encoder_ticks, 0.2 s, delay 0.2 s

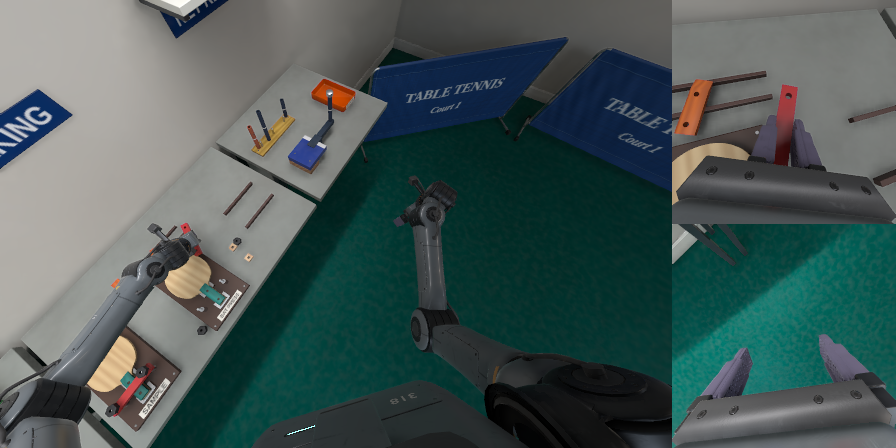R joints 8 -3 16 95 33 -94 109, 472 -355 95, 17 9 -98, 37 -93 -2, 94. L joints 31 52 -57 75 -19 -38 -86, 594 454 69, 59 23 -78, 36 -93 0, 23. Torso joints 576. Base. Camera 214 -14 863, 35 -9 -93, -24 -97 0
2137,2010,2234,3124,2426,977,3293,94,2403,2637,1398,2906,1836,1620,1066,23,576,0,0,2048

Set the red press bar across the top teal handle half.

2137,2010,2234,3124,2426,978,3294,94,2344,2778,1364,3072,1874,1732,987,0,576,0,0,2048
